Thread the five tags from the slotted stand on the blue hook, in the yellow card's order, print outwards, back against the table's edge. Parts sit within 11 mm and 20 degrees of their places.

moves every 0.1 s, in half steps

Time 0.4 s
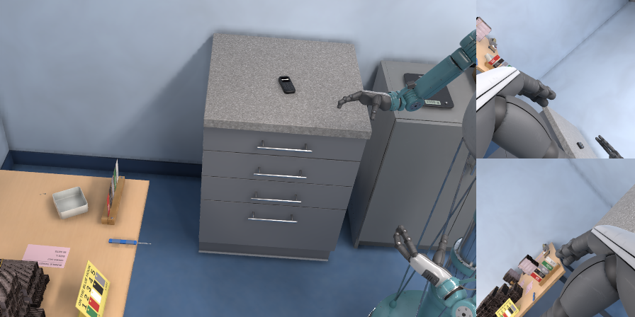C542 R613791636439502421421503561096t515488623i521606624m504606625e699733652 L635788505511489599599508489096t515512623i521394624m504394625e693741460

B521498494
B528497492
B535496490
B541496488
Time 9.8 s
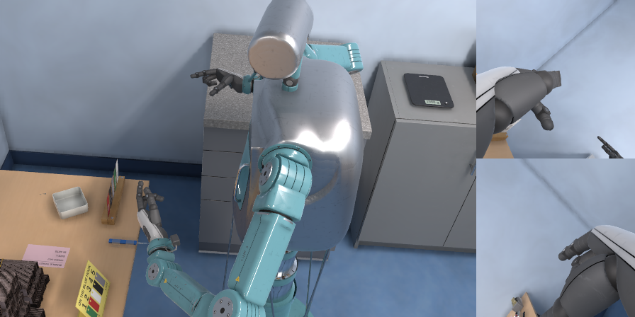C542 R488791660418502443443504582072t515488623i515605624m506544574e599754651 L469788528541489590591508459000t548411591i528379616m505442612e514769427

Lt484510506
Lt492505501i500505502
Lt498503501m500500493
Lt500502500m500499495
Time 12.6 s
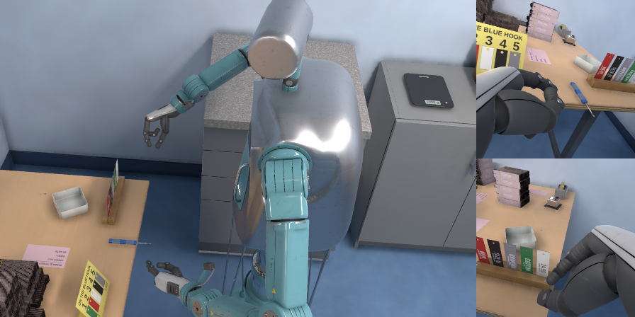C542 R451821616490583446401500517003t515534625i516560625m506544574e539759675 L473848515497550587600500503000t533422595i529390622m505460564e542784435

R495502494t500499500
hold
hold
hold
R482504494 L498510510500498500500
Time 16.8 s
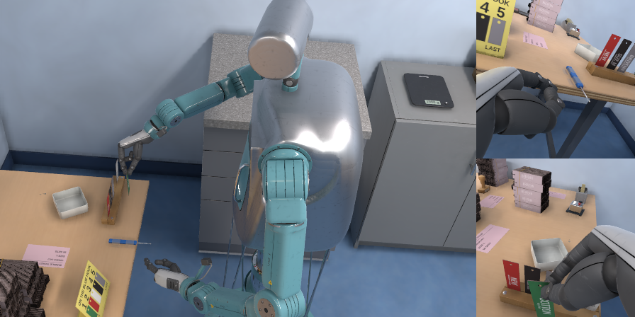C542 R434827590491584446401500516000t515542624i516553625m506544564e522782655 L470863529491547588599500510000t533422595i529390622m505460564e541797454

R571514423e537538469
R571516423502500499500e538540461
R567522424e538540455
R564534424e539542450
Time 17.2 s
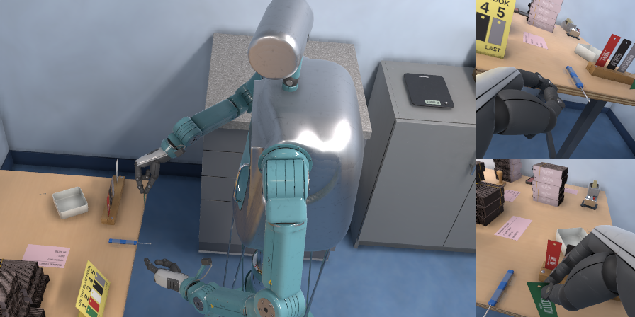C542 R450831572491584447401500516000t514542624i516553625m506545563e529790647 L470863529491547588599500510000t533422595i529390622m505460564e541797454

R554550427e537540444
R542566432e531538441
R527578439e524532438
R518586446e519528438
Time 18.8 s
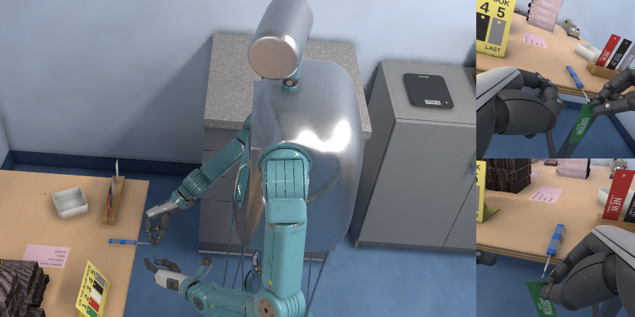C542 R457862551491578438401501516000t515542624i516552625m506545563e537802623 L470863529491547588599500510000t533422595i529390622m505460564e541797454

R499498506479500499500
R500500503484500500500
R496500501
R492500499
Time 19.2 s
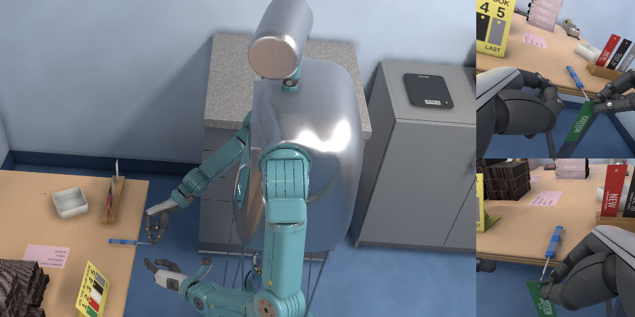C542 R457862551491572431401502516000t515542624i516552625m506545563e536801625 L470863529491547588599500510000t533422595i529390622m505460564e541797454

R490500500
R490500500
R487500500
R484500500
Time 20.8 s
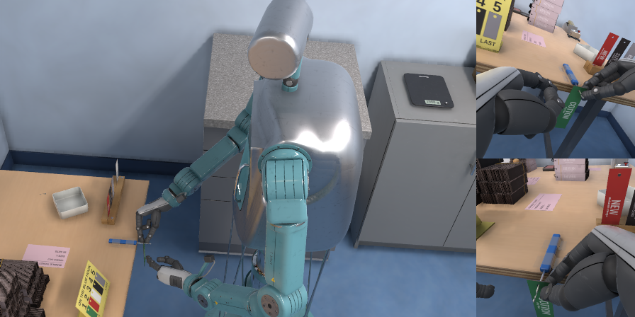C542 R450862551491572432401502516000t514540624i516554626m506545563e530801624 L471864534487545589599500514000t533422595i529390622m505460564e544799460

Rt501498500i500502500 L507514533504494502500
R501498502t501497500i500503500 L505514532504492502500
R500488513t500494500i499506500m500499504 L507514533504492499500
R498474525 L505512535503494500500
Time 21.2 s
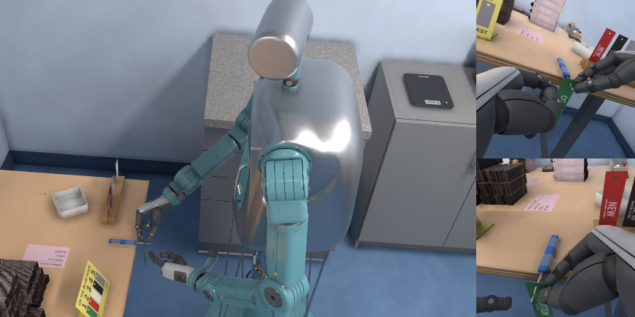C542 R450860553491572432401502516000t515536624i516558625m506544565e530800626 L472867541483542589598500519000t533422595i529390622m505460564e546802469

R490456535t500496500m500499508 L499510540503496500500
R482442541 L492506543503496500500
R472426544m500501504e471466565 L483500532
R466416546m500500502e463458569 L474496516
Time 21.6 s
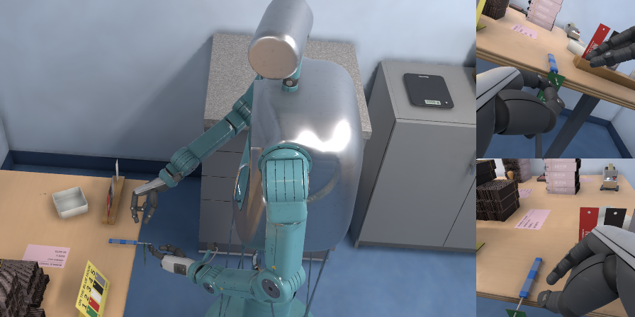C542 R446847561491572432401502516004t515533624i516560625m506544571e528796637 L470868548480540589598500521000t533422595i529390622m505460564e545803477

R458410547m500500502e460454564 L470498504
R454414548503500500500m500500502e456452557 L470498501
R441428551508500501500m500500502 L473500502
R431446552514500499500 L476500502
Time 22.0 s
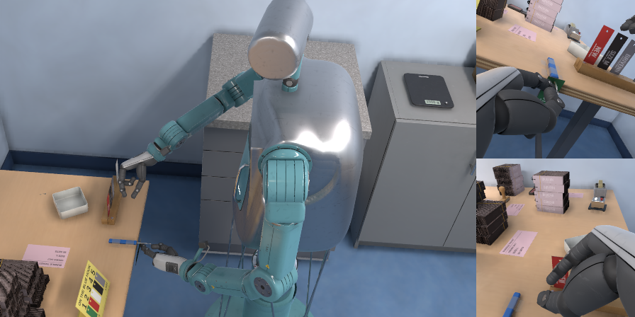C542 R435831572490575435401501516004t515533624i516560625m506544574e518786649 L464868549481540589598500521000t533422595i529390622m505460564e540804478

R429468546519498498500 L483500501
R434488536520498499500
R449500526516500500500
R466500515511500501500
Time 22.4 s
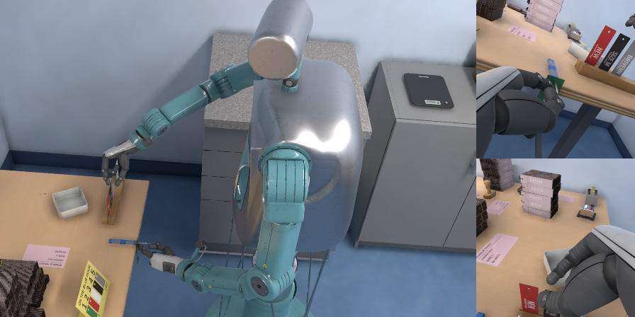C542 R424828579492582443401500515003t515533624i516560625m506543574e508779649 L462868549481540589598500521000t533422595i529391622m505460564e538804478

R484500506
R494500502503500500500
hold
R500500500
hold
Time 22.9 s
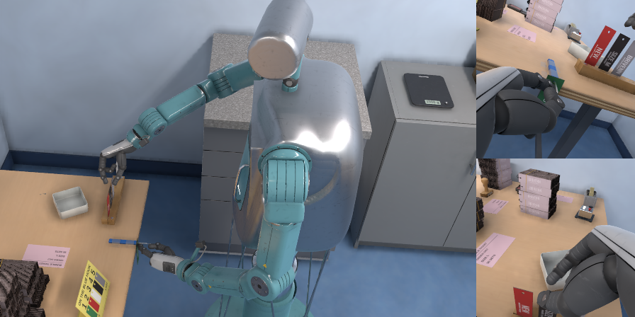C542 R422828580491584446401500515003t515533624i516560625m506543574e506779649 L462868549480540589598500521000t533422595i529391622m505460564e538804478

R499508496 L507500496
R498520488 L522500492
R498530481 L529496476497504500500
R497534477 L524488454494508499500
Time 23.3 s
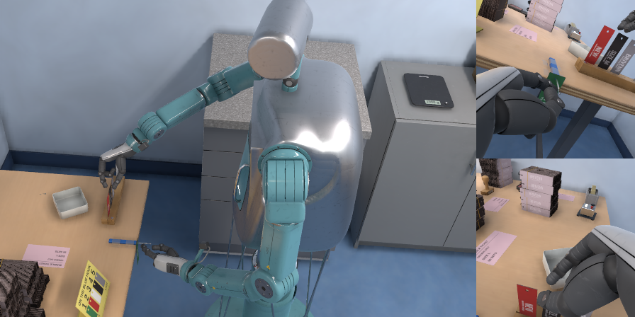C542 R422831578491584446401500515003t515533624i516560625m506543574e506781646 L465868548481541589598500521000t533422595i529391622m505460564e541803475

R495534478t500504500i500495500 L516482438493510498500
R496530480 L514478429493512498500
R499520486t500504500i501495500 L512480436494510499500
Rt500504500i501494500 L509484448494508499500
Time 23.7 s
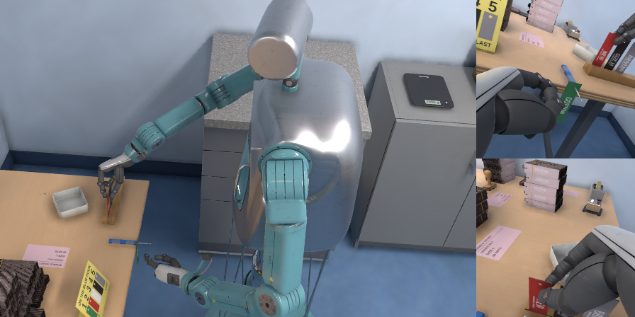C542 R421838574492584446401500515000t515537624i516556626m506543574e505784641 L469863533488546588599500513000t533422595i529391622m505460564e542799459

Rt500504500i501495500 L506492469
Rt500504500
hold
Rt500503499i500494498 L500500500
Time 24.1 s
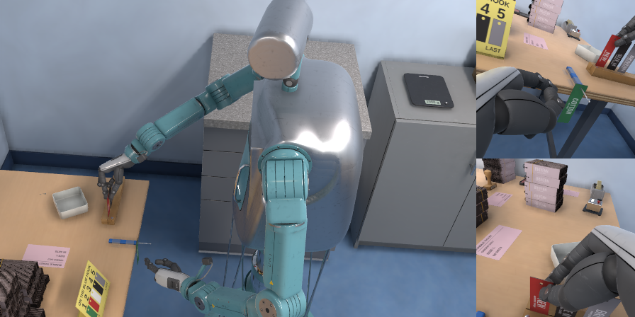C542 R421838574491584446401500515000t515540625i517553626m506543574e505784641 L470862529490547588599500511000t533422595i529391622m505460564e542797455

Rt501507497i501490496m500500497
Rt501510496i502488496
Rm500500497
R500496500m500500497
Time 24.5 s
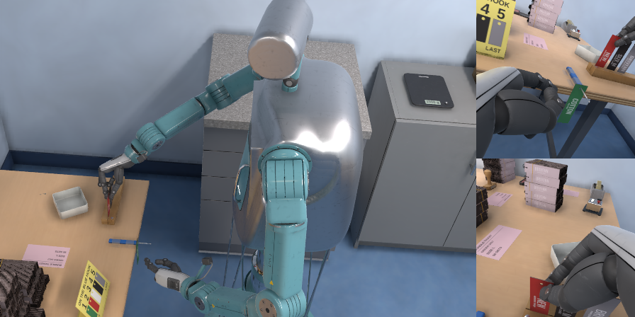C542 R421838574491584446401500515000t515540624i517551625m506544571e505784641 L470862529490547588599500511000t533422595i529391622m505460564e542797455

R500480500m500500497
R500460500m500500497
R502446499e492480519
R510448497502500499500m500500497
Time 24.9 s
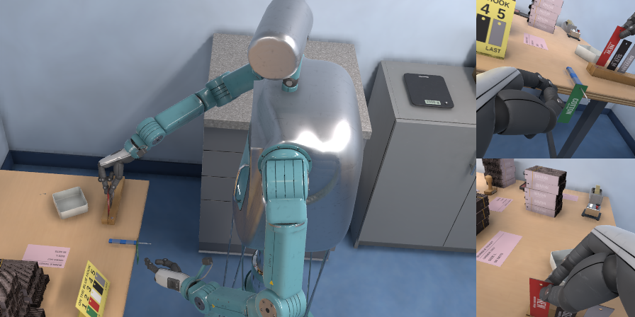C542 R421833574491584446401500515000t515540624i517550625m506544568e505782643 L470862529490547588599500511000t533422595i529391622m505460564e542797455

R531464487
R556484477
R583504468m500500497
R598514461
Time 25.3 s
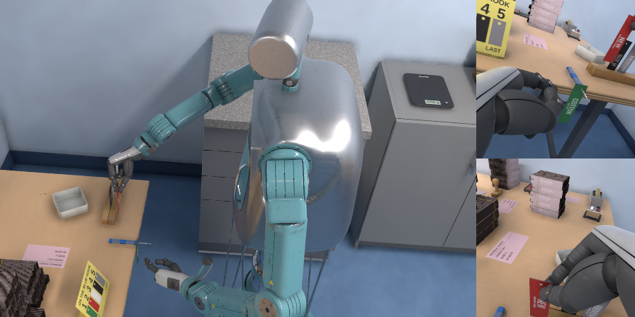C542 R432827569492584446401500515000t515540624i517550625m506544565e510784645 L470862529490547588599500511000t533422595i529391622m505460564e542797455

R602522457e556532495
R597530457m500501499e554532490
R585550456e552536478
R570568456
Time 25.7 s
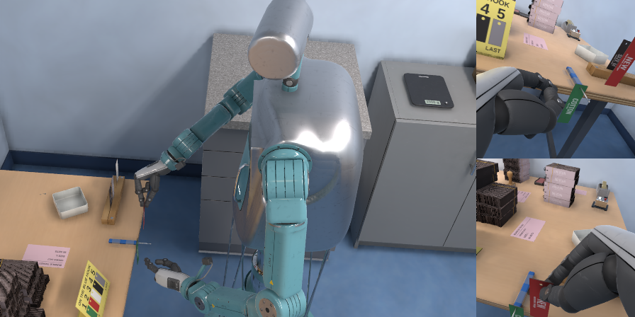C542 R451833560492584446401500516000t515540624i517550625m506544563e521791643 L470862529490547588599500511000t533422595i529391622m505460564e542797455

R548588461
R526598466
R513594471
R505580478e508518457
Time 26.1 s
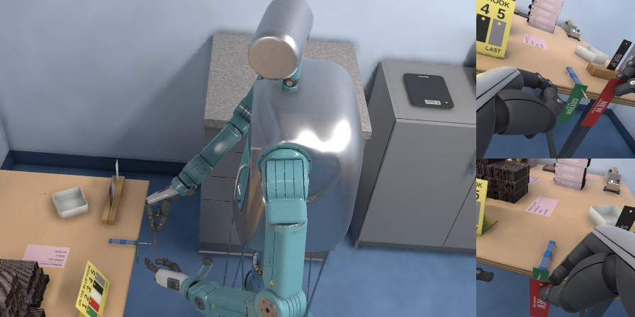C542 R458852553492584446401500515000t515540624i517550625m506545563e529798633 L470862529490547588599500511000t533422595i529391622m505460564e542797455

R497562484e499510464
R494544489e496508473
R495524494
R499508498
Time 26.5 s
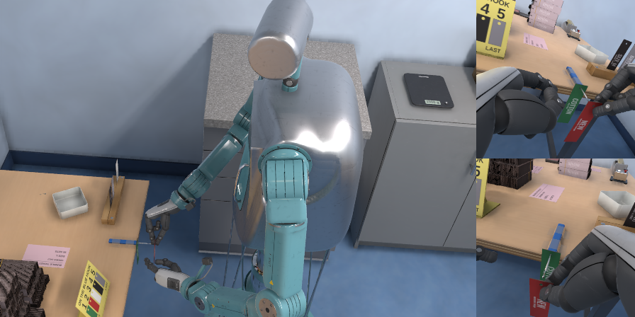C542 R458862550492584446401500515000t515540624i517550625m506545563e528800627 L470862529490547588599500511000t533422595i529391622m505460564e542797455

hold
Rt502511496i501491497
hold
R497500500
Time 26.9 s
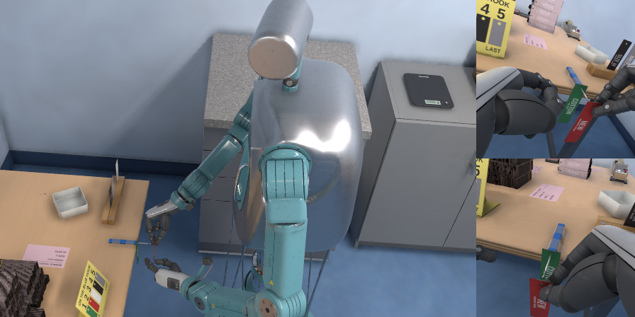C542 R458862550492584446401500515000t515540624i517550625m506545563e528800627 L470862529490547588599500511000t533422595i529391622m505460564e542797455

R492502499
R487502497
R486500499
R487500500
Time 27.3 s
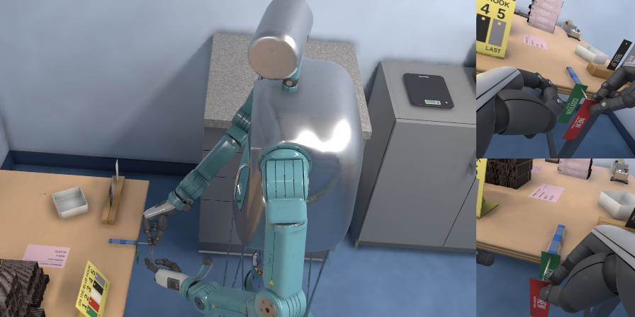C542 R456862550492584446401500515000t515540624i517550625m506545563e527799627 L470862529490547588599500511000t533422595i529391622m505460564e542797455

R486500501
R484500500
R483500501
R484500500
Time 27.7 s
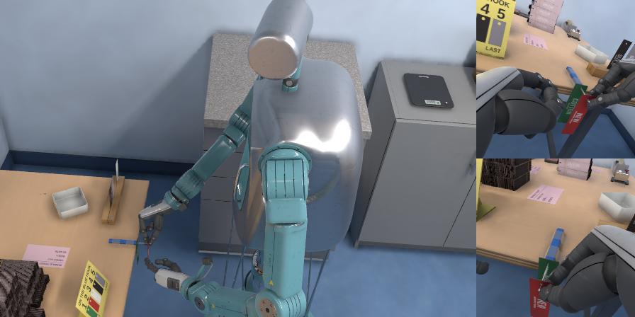C542 R452862550492584446401500515000t515540624i517550625m506545563e525799626 L470862529490547588599500511000t533422595i529391622m505460564e542797455

R486500501
R490500500
hold
hold
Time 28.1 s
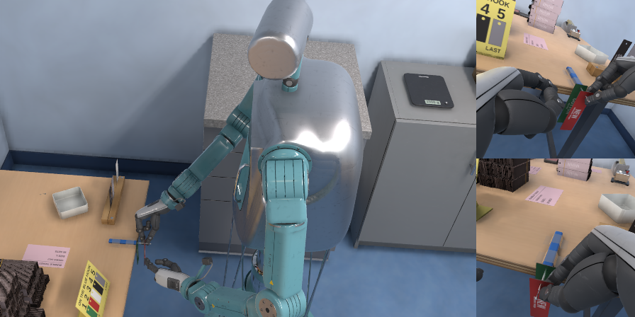C542 R450862550492584446401500515000t515540624i517550625m506545563e523799625 L470862529490547588599500511000t533422595i529391622m505460564e542797455

hold
Rt501505499i501496499 L502504512503498500500
Rt500501500i500501500 L503510523503496500500
Rt500499500 L507514531503494500500
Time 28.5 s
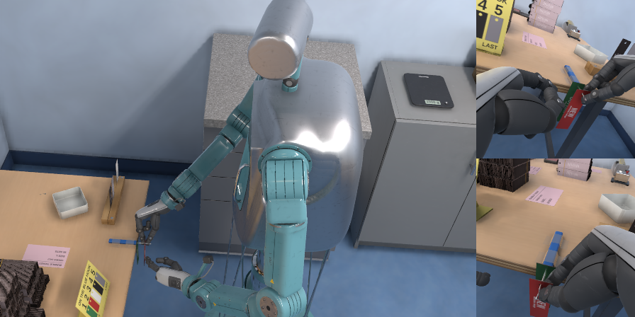C542 R450862550492584446401500515000t515538625i517551625m506545563e523799625 L470864532488546588599500513000t533422595i529391622m505460564e543798457

R503500500t500499499i499502500 L507514533504494499500
Rt500499499i499503501 L507512533506494501500
R501498502t500498499i499505501 L505512532504494502500
R498484510t501493500i498516501m500499504 L507514533504494502500
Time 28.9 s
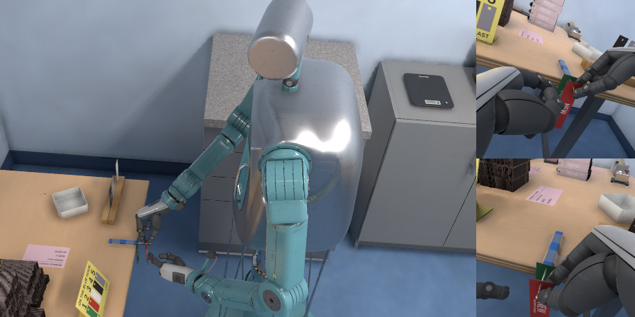C542 R451862550492584446401500515000t515536624i516552626m506545563e523799626 L471866539484543589599501517000t533422595i529391622m505460564e545801465

R497468521t500493500i498513500m500498507 L505512535504494499500e511510551
R491456539t500496500i499507499m500499509 L501510538503494500500e505510550
R488450554t500501500i500501499 L494508543503496500500e497508547
R482446572m500501504 L483502532
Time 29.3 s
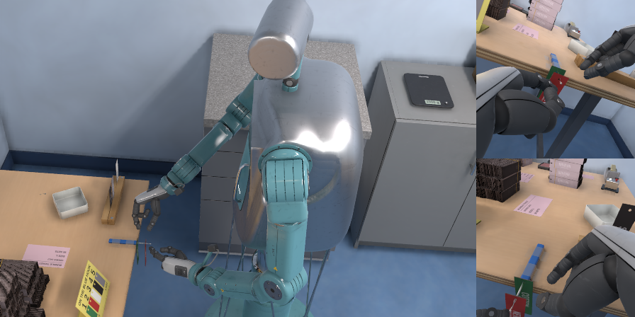C542 R449853559492584446401500515006t515531624i515562625m507543572e522795634 L471868547481540589598500521000t533422595i529391622m505460564e546803475

R479444585i500499500m500500502e486454581 L474498519
R477442592m500500502e486444584 L472496507
R477442592e491440580 L471498503
R477442592e494436575 L472498500
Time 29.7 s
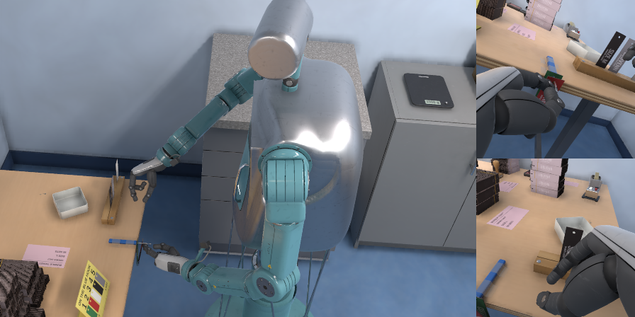C542 R444841578492584446401500515005t515532624i515561626m507543574e520785651 L465868549481541589598500521000t533422595i529391622m505460564e541804478

R477442592 L474500500
R473446593 L484500500
R467452595
R455466594
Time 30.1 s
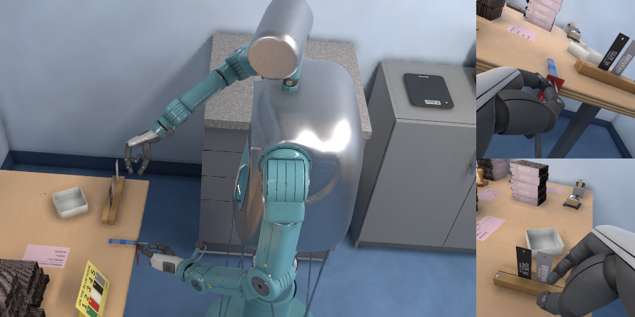C542 R438830598492584446401500515005t515532624i515561626m507543574e520771664 L462868549481541589598500520000t533422595i529391622m505460564e538804478

R446478591
R442490584
R442498574
R454502554
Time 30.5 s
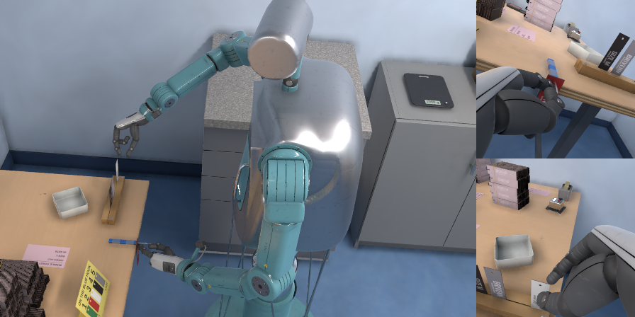C542 R426828614492584446401500515005t515532624i515561626m507543574e514761668 L462868549481541589598500521000t533422595i529391622m505460564e538804478

R467502535
R484502518e483486498
hold
hold
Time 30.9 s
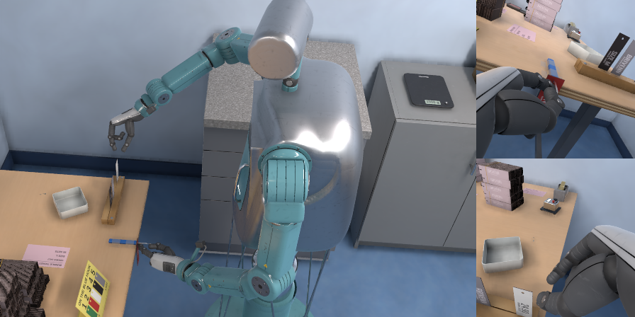C542 R423828618492584446401500515005t515532624i515561626m507543574e511758668 L462868549481541589598500521000t533422595i529391622m505460564e538804478

hold
hold
R498514491 L513500494
R497526484 L527498486
R497534477 L529492466497504500500
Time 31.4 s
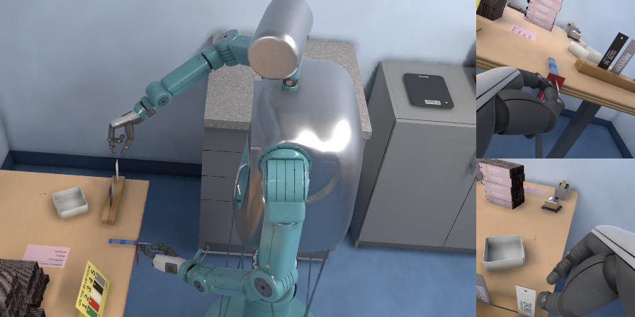C542 R423831616492584446401500515005t515532624i515561626m507543574e510760666 L465867548481541589598500520000t533422595i529391622m505460564e541804477

R498534478t500501500i501497500 L519486448494508499500
R496530480t500504500i501495500 L514482432492512499500
R497526484i501495500 L511478429492512499500
R498514491t500504500i500494500 L510482440494508499500
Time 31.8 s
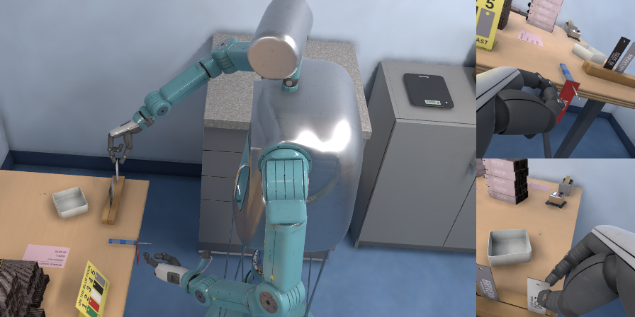C542 R422837613492584446401500515001t515534624i516558626m507543574e508765663 L468865537487545588599500515000t533422595i529391622m505460564e543800461

R500506497t500503500i500495500 L508488460497506500500
Rt500503500i501495499 L505494481
Rt500503500
Rt500503501i500499500
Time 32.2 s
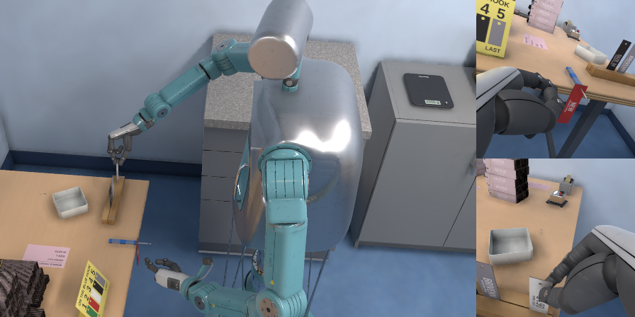C542 R422838612492584446401500515000t516538624i517553626m507543574e508765662 L470862529490547588599500511000t533422595i529391622m505460564e543797455

Rt500504500
Rt500501499i500497499
Rt500504498i501492497m500500498
Rt501508496i502489495m500500497
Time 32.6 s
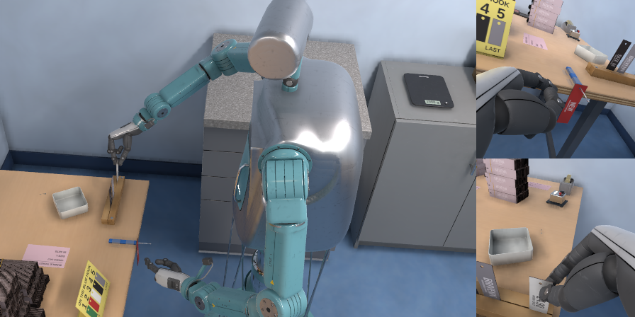C542 R422838612492584446401500515000t515539624i516552626m507543574e508765662 L470862529490547588599500511000t533422595i529391622m505460564e543797455

R500488500m500500497
R500470500t501509497i502490496m500500497
R500450500498500501500m500500497
R503444497m500500497
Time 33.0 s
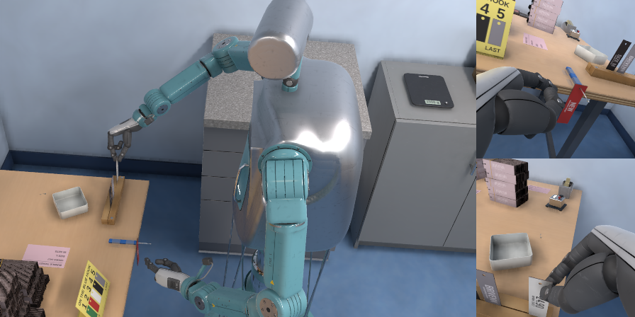C542 R422833612491584446401500515000t515540624i517551625m507543570e509763664 L470862529490547588599501511000t533422595i529391622m505460564e543797455

R514454483m500500497 L499500498499500498500
R531472462
R548492442m500500497 L500500500
R558504426
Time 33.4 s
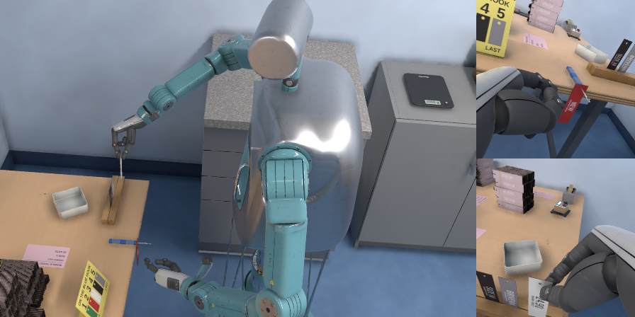C542 R428826605491584446401500515000t515540624i517551625m507543566e514764666 L470862529490547588599500511000t533422595i529391622m505460564e543797455

R566510417m500500497
R568512416e523542481
R569512414
R568512413m500501499
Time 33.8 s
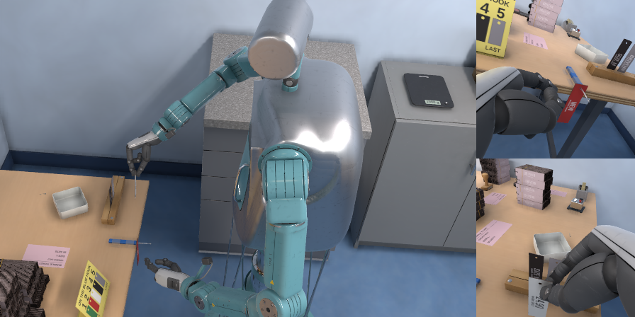C542 R442828588491584446401500515000t515540624i517551625m507543564e519773662 L470862529490547587599500511000t533422595i529391622m505460564e543797455

R565520413
R561530414
R551546417
R540560420e515556436
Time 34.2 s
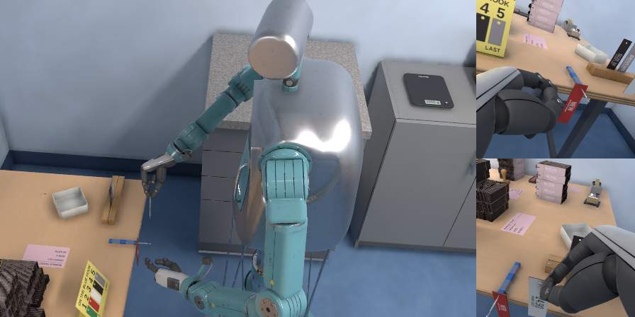C542 R454834570491584446401500515000t515540624i517551625m507544563e524785652 L470862529490547587599500511000t533422595i529391622m505460564e543797455

R528576427e512550433
R516586435e511546429
R508586444e510540430
R503576453e508532437
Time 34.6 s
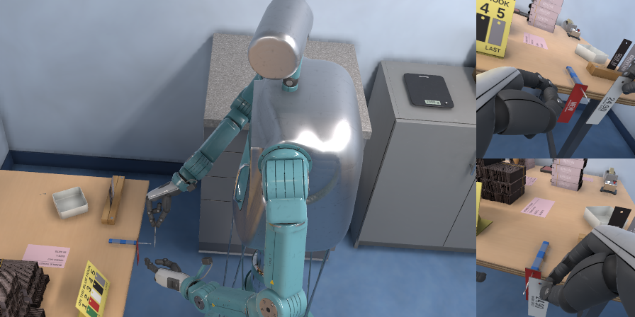C542 R458851556492584446401500515000t515540624i517551625m507544563e526795638 L470862529490547587599500511000t533422595i529391622m505460564e543797455

R499562464e504522448
R495548478
R495532488
hold
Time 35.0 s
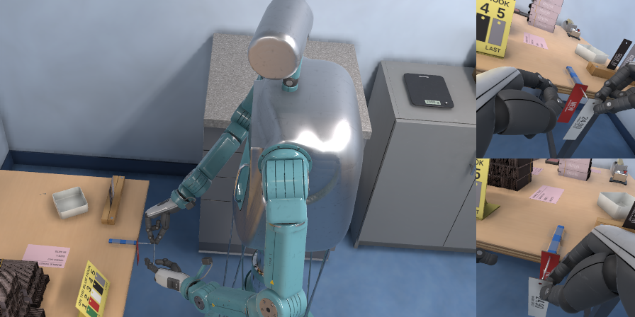C542 R458862550492584446401500515000t515540624i517551625m507544563e526798629 L470862529490547587599500511000t533422595i529391622m505460564e543797455

hold
hold
R498504501
R496506501
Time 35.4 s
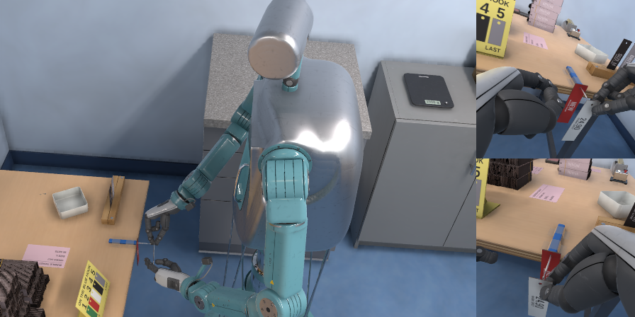C542 R458862550492584446401500515000t515540624i517551625m507544563e526799629 L470862529490547588599500511000t533422595i529391622m505460564e543797455

R494504499
R493500501
R490500500
R488500502
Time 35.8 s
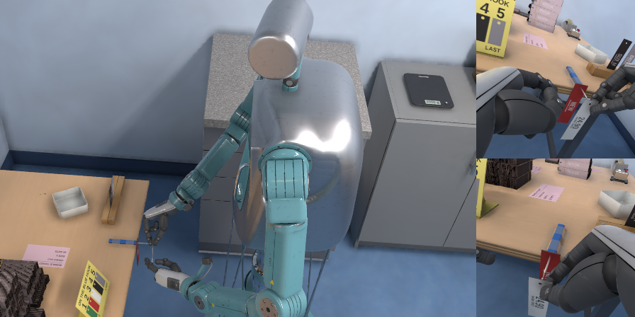C542 R456863550492584446401500515000t515540624i517551625m507544563e525799628 L470862529490547588599500511000t533422595i529391622m505460564e543797455

R486500501
R484500500
R484500500
R484500500
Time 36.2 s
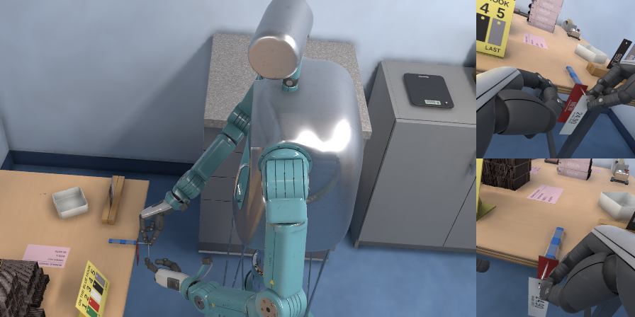C542 R453863550492584446401500515000t515540624i517551625m507544563e523798627 L470862529490547588599500511000t533422595i529391622m505460564e543797455

R484500500
R487498500
R493498501
hold
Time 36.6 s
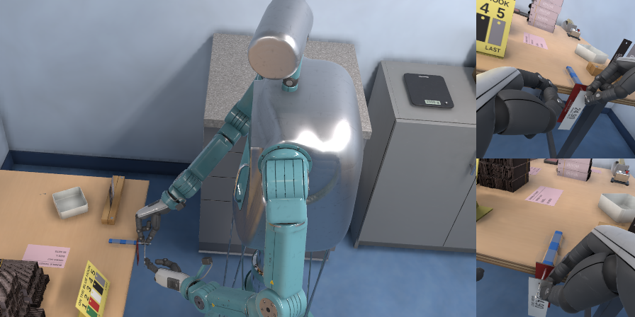C542 R450863550492584446401500515000t515540624i517551625m507544563e521798627 L470862529490547588599500511000t533422595i529391622m505460564e543797455

hold
Rt502507498i501493498 L502504512503498500500
Rt500502499i500498499 L503510523504496502500
R503502500t500499500i500501500 L507514531504494502500
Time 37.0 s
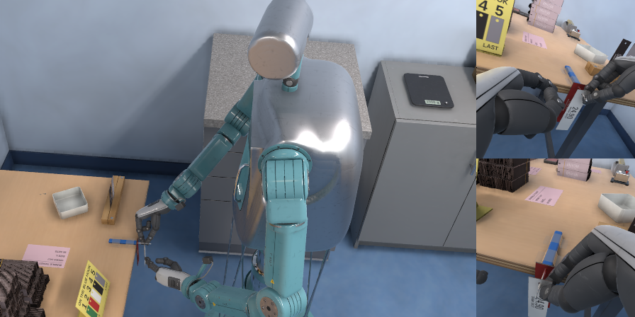C542 R450863551492584446401500515000t516540624i517552625m507544563e521798627 L470863531489546588599500512000t533422595i529391622m505460564e543798458

Rt500498500 L507514531504492502500
R502500499t500498500i500502500 L505514532506492501500
R501496502t500498500i500502500 L507514533504494499500
R501486507t500495500i499506500m500500502 L505512532503494500500
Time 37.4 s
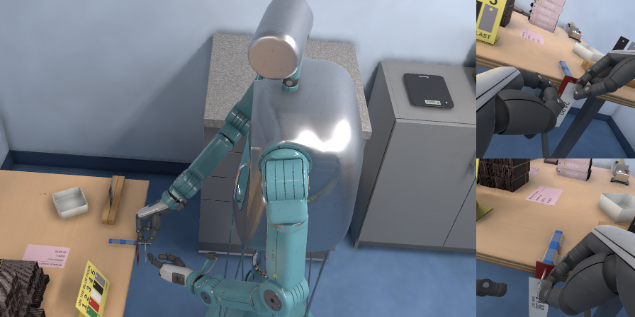C542 R451863550492584446401500515000t515538624i517553625m507544563e522798627 L471866537485543589599500517000t533422595i529391622m505460564e546801467

R497474518i499506500m500498504 L505512532503494500500
R492460528i499505500m500499507 L501510538503494500500
R486450537i499503500m500500504e485476551 L493506542503496500500
R480440548m500500503e479466559 L484502534
